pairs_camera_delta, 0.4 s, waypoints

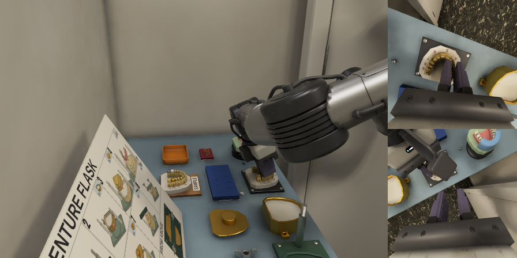R 295 16 873, -51 66 55, 23 -51 83, 22. L 195 107 884, 37 82 45, 25 38 -89, 9. Base. Camera 501, -1 -92 -39

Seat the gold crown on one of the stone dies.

R: position x=+1 y=+0 z=+0 | L: position x=+1 y=+3 z=-1 rotation rx=+0.5 ry=+1.1 rz=+0.1 grip=-3 | base forward=+0 left=+0 turn_left=+0.0
